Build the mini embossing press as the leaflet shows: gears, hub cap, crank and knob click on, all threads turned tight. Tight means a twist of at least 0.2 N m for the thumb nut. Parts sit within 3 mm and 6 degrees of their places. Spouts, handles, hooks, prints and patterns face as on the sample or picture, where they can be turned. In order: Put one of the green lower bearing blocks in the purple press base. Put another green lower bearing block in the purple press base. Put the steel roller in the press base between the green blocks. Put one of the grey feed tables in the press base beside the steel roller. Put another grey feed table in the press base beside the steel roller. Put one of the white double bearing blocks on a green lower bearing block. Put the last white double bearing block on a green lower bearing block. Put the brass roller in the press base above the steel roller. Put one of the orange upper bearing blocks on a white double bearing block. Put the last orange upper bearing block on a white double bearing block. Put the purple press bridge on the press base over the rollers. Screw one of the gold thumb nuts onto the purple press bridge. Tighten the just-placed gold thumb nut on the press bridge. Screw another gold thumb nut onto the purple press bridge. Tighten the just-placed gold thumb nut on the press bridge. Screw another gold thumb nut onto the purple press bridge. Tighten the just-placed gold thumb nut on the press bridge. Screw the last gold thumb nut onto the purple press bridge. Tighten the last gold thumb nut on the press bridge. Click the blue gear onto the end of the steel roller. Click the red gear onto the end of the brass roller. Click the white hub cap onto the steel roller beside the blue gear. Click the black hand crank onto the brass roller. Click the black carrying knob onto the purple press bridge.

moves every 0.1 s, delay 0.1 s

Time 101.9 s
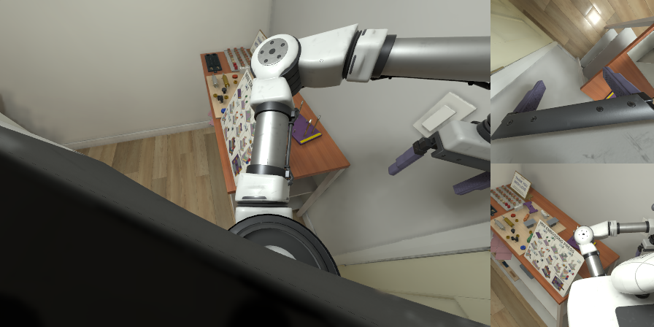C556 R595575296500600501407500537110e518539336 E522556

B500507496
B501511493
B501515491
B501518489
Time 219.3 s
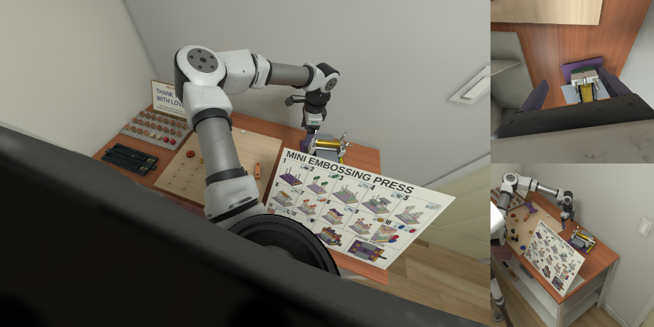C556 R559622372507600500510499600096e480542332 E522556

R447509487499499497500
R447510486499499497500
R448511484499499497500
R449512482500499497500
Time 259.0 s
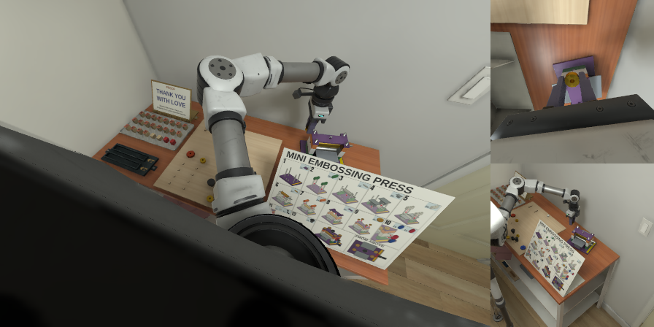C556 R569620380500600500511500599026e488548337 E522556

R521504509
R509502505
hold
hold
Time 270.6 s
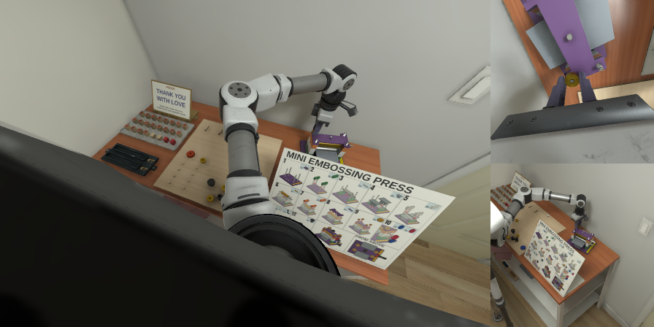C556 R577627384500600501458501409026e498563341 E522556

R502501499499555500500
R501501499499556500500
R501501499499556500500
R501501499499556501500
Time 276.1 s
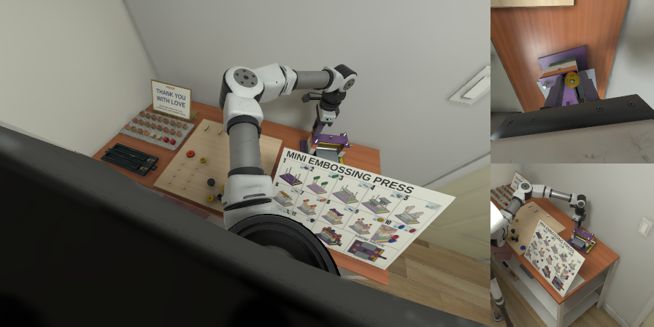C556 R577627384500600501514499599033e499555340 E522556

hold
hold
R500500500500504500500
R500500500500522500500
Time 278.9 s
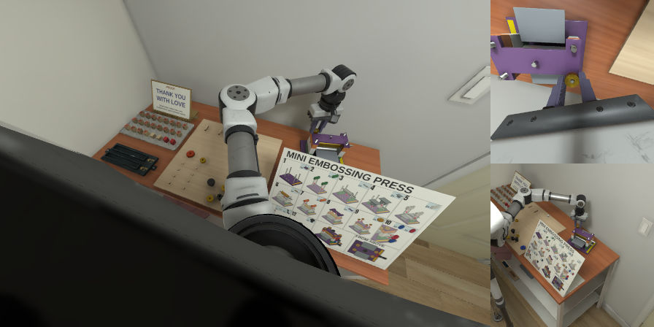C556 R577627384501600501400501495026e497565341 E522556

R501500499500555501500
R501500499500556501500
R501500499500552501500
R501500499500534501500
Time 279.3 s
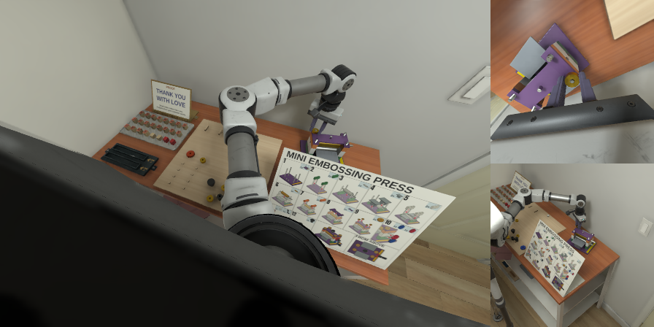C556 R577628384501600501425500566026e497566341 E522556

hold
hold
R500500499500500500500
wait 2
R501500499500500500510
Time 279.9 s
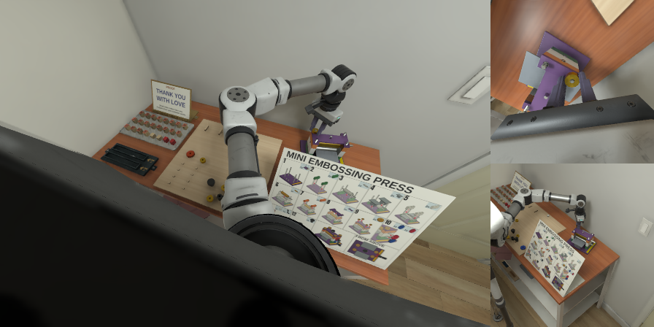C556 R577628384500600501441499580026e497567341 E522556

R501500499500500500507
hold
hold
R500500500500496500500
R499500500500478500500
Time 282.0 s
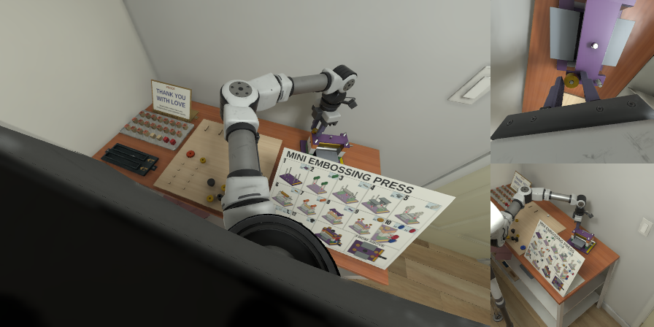C556 R577628383500600501533501406033e498563341 E522556

R500500500501445500500e500500500
R500500500501445500500
R500500500500445499500
R500500500500445499500
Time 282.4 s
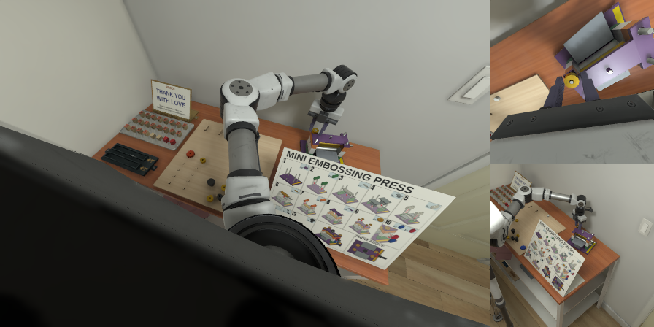C556 R577628384500600501590501457033e498562341 E522556

R499500500500444500500
R500500500500444500500
R500500500500445500500
R500500500500445500500
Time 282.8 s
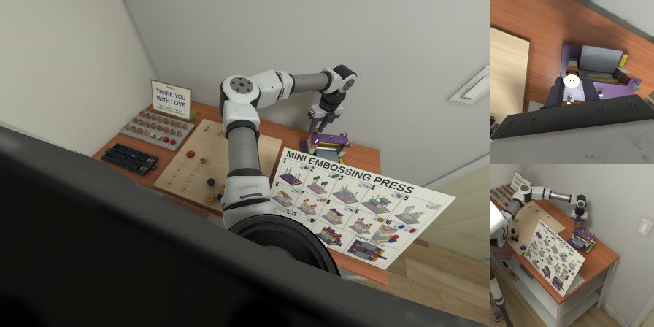C556 R577628384500600501594499534033e498560341 E522556

R500500500500445500500
R500499500500445500500
R500500500500448500500
R500500500500466500500
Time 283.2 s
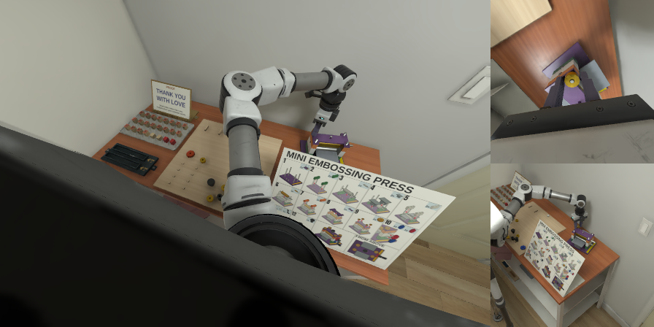C556 R577628383500600501543499590033e499557341 E522556

hold
R500500500500498500500
R500500500500500500467
hold
hold
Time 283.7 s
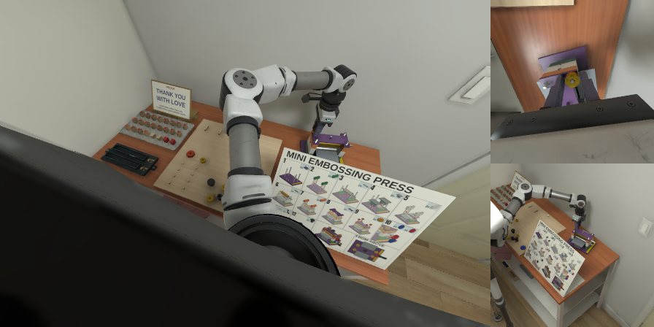C556 R577628383500600501514499599033e499556340 E522556

hold
hold
hold
R500500500500504500500
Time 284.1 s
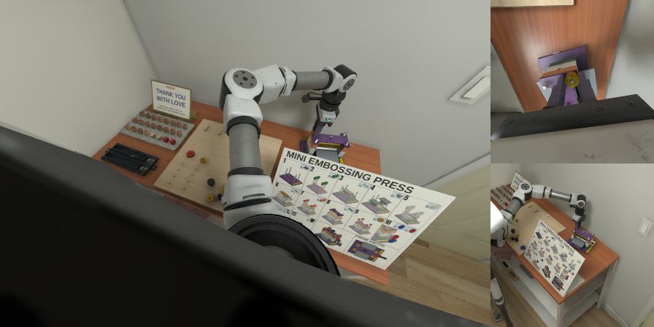C556 R577628384500600501514499599026e499556340 E522556

R500500500500520500500
R500500500500539500500
R500500500500549500500
R500500500500551500500
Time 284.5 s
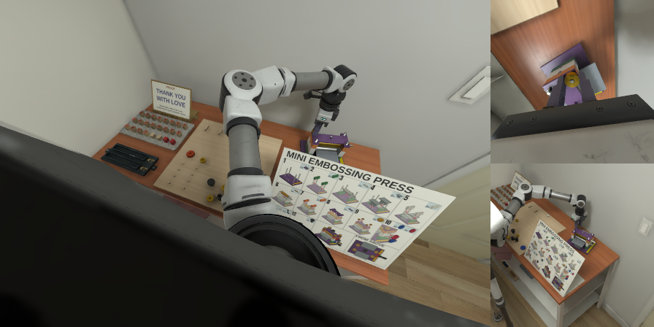C556 R577628383500600501549499587026e499557341 E522556

R500500500500551500500
R500500500500551500500
R500500500500551500500
R500500500500551501500
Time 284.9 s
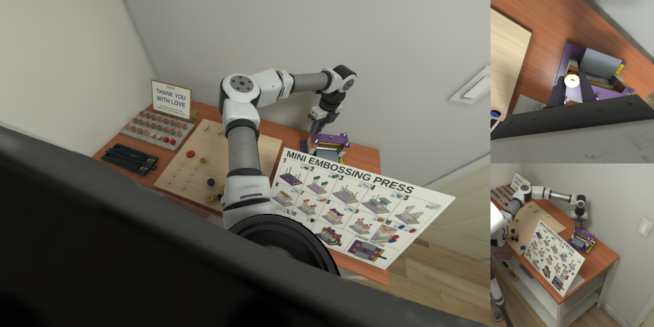C556 R577628383501600501594499533026e498559341 E522556

R501500500500551501500
R501500500500551500500
R501500500500552500500
R501500500500552500500
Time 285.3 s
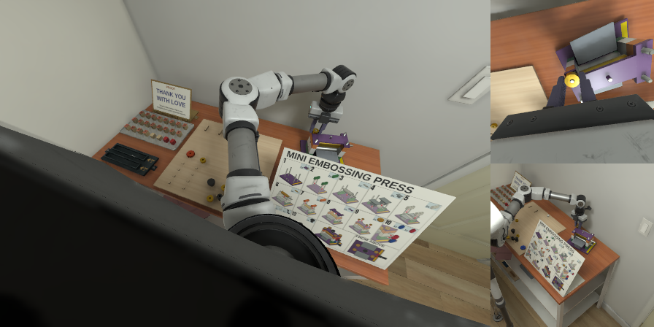C556 R577628383500600501593500462026e498561341 E522556

R501500500500551501500
R501500500500550501500
R502500500500546500500
R502500500500542500500
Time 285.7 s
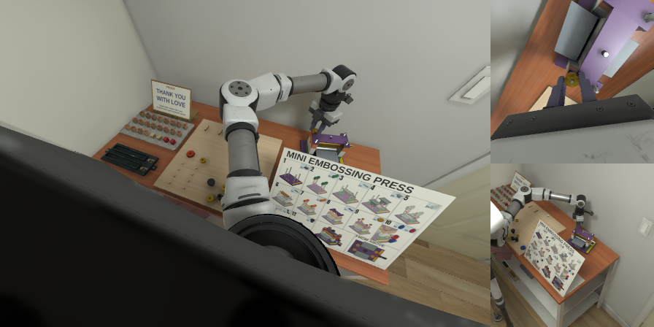C556 R577628384500600501546501411026e498562341 E522556

R501500499500539500500
R500500499500537500500
R500500499500537500500
R500500499500538500500
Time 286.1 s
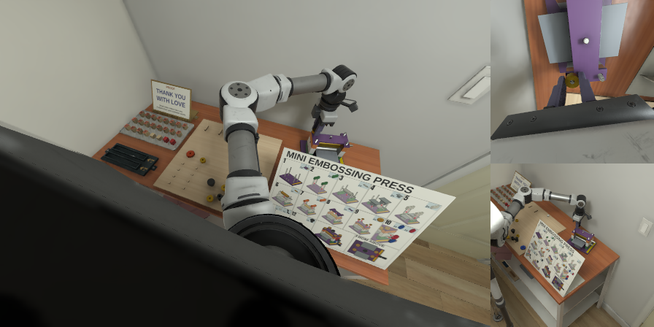C556 R577628384500600501494501400024e498563341 E522556

R500500499500538500500
R500500500500535500500
R500500500500524501500
R500500500500512501500
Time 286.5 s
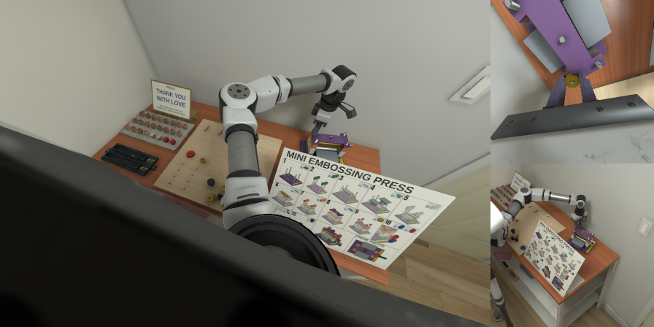C556 R577628384501600501449501414026e497564341 E522556

hold
hold
R500500500500501500510
R500500500500501500509
hold
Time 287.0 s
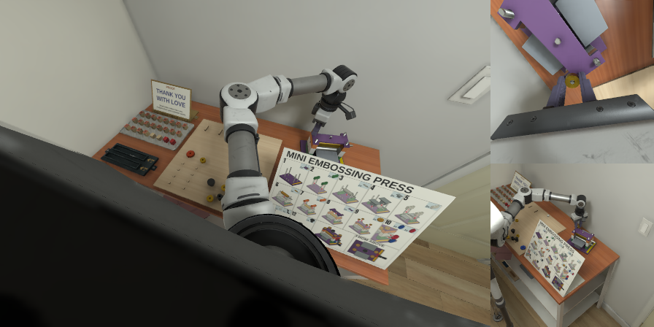C556 R577628383500600501444501417026e498564341 E522556

hold
hold
hold
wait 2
R500492500
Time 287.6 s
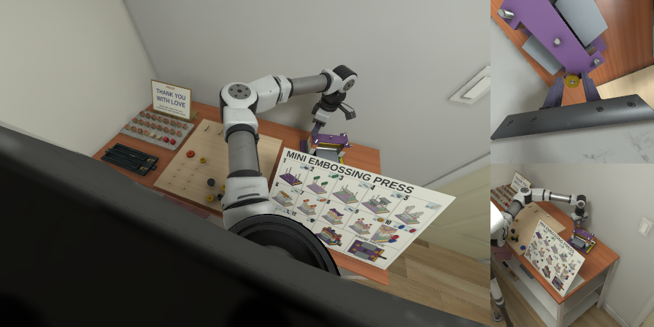C556 R577628383500600501444501417035e498564341 E522556

R497483499500499500500
R485480497500495500500
R470484494500490499500
R456490490499486499500
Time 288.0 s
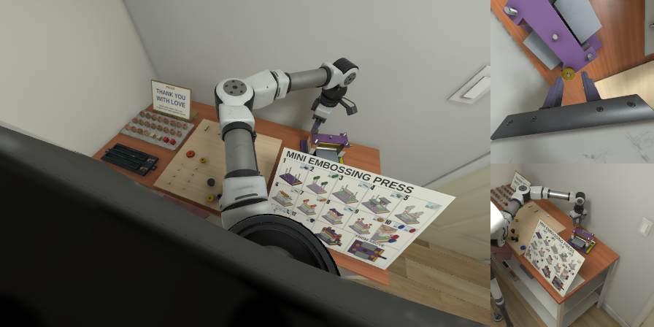C556 R573622383500600501447501415035e495561341 E522556

R450494486499482500500
R450498484499480500500e453496484
R453500483500480500500e453499481
R455501483500480500500
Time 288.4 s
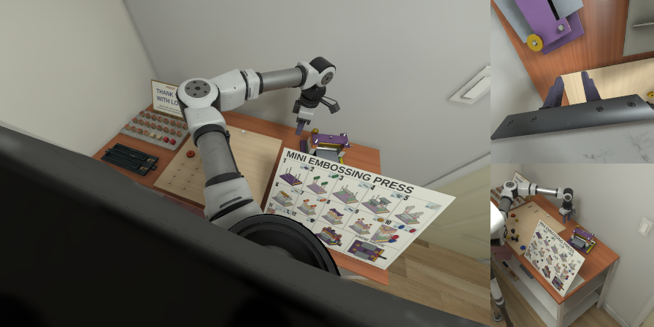C556 R553620377501600501471501404035e476559335 E522556

R456501482499480500500
R457502481499480500500
R458503480499480500500
R459503480499480501500
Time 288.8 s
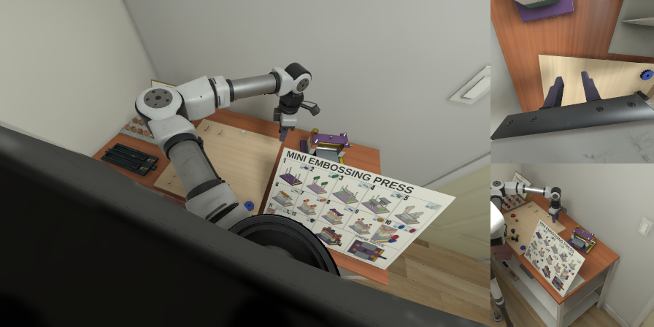C556 R535620369501600501499501400035e459558326 E522556

R459503479499480501500
R460503477500480500500
R461504476500480500500
R462505475500480500500
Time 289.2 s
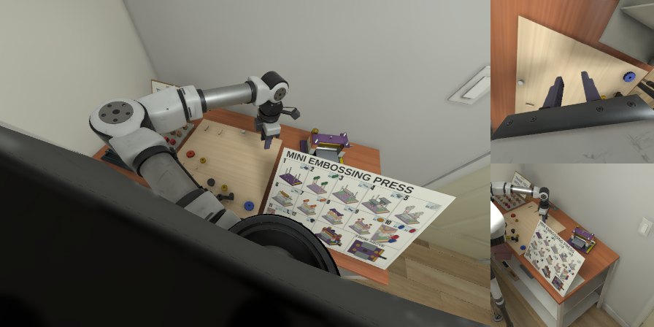C556 R519622360500600501528501404035e444556313 E522556

R462506474499480500500
R463506473499480500500
R464507472499480500500
R465509472500480500500
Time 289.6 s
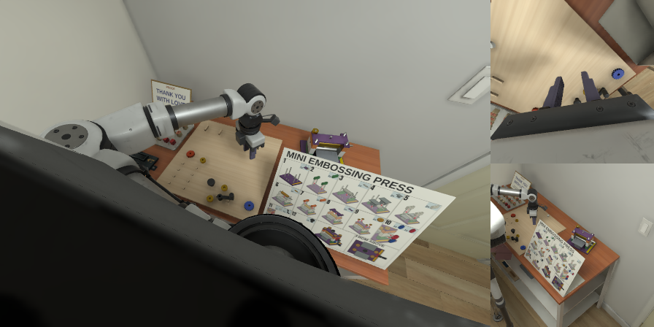C556 R503624349500600501554500416035e433555298 E522556

R466512472500480500500
R467517472499480501500
R469523473499480501500e485509460
R472527476500481500500
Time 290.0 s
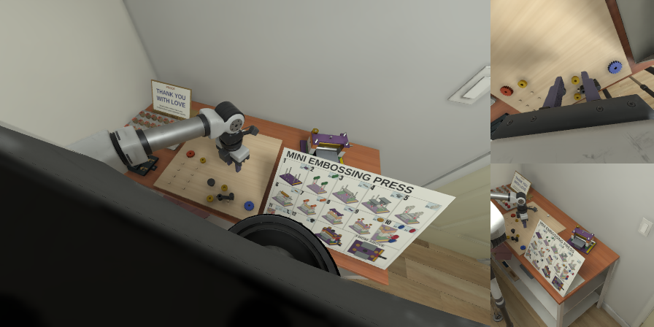C556 R489630337500600500576500435035e424556280 E522556

R476529478500483500500
R483525483499487500500
R490519489499492500500
R496510495500496500500
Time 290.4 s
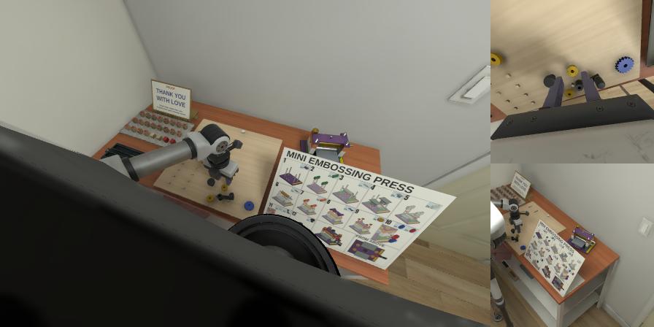C556 R481641329500600500588500453035e420560267 E522556

hold
R500500500
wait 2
R500507500
R500515500
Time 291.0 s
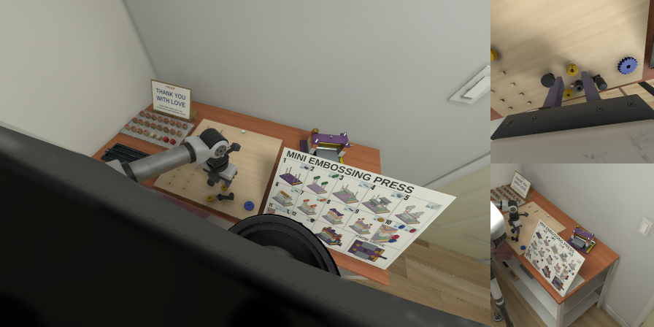C556 R480642328500600500589500455035e420561265 E522556

R500520500500499500500
R501520500
R501519500
R500516500
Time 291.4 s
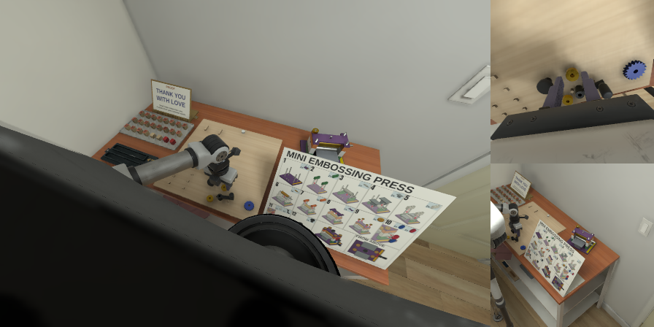C556 R480650328500600500590500455035e420565267 E522556

R499509500
hold
hold
R501500500500500500477
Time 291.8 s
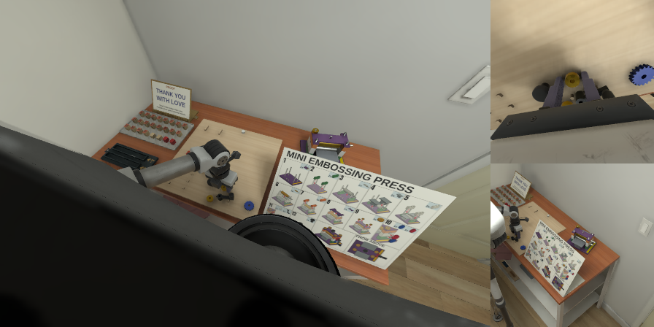C556 R480654328500600500590500456035e420568267 E522556

hold
hold
hold
hold
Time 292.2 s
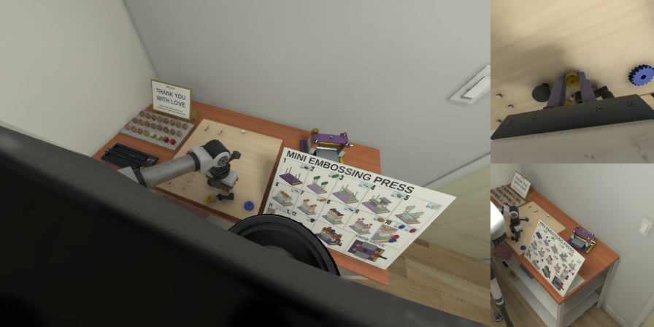C556 R480654328500600500590500456025e420568268 E522556

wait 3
R500492500
R502483503
R511475511500498500500
R520471520500497500500
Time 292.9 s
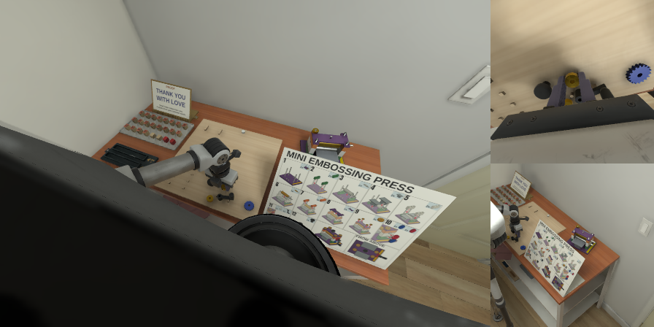C556 R480651328500600500590500456025e420566267 E522556

R527467527500496500500e510490536
R531466529500495500500e513489540
R533467529500495500500e516489542
R535469529500495500500
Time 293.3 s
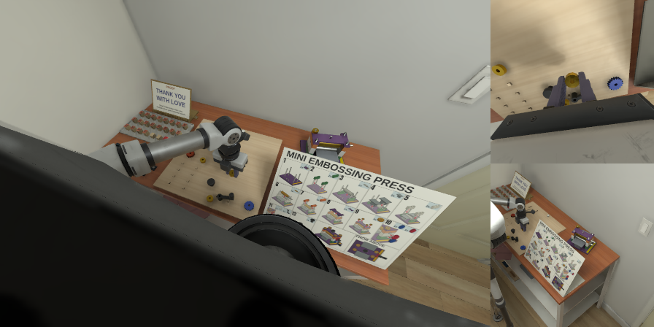C556 R490638338500600500592500461025e424561281 E522556

R539472528500495500500
R542476527500495500500
R545481525500496500500
R548486524500496500500
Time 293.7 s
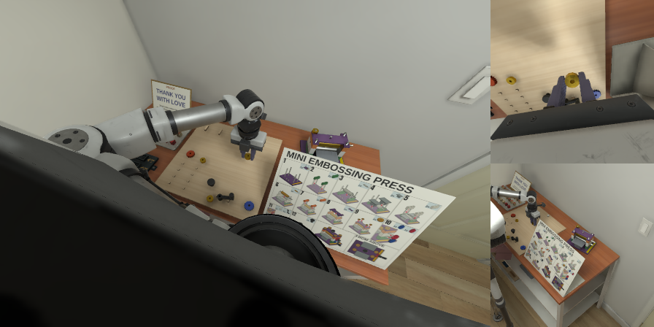C556 R506626350500600500595500467025e433556299 E522556

R550490521501495500500
R551492519501495500500
R552494516501495500500
R553495515500496500500
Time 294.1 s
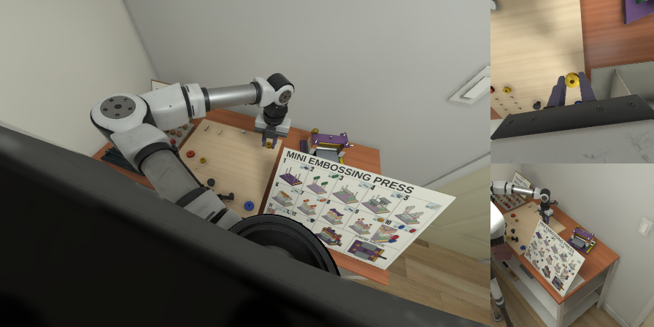C556 R526621359500600500596500474025e448554316 E522556

R554496513500496499500
R554498512500495499500
R554500511501495500500
R554501511501496500500
